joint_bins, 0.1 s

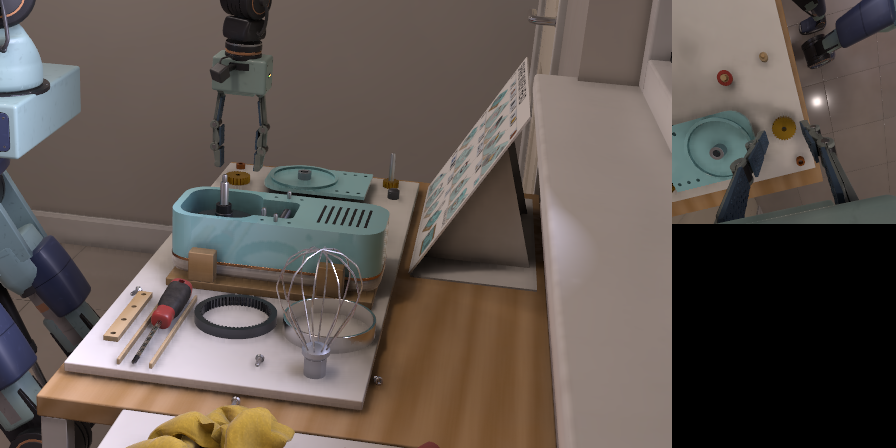R joints -32 39 14 116 -18 28 -28, 340 301 784, -1 0 -100, -100 4 1, 58. Torso joints 327. Base. Camera 687 -1519 1366, -8 93 -35, 99 11 6

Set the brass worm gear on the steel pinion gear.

127 130 127 128 127 126 129 106 128 128 128 128
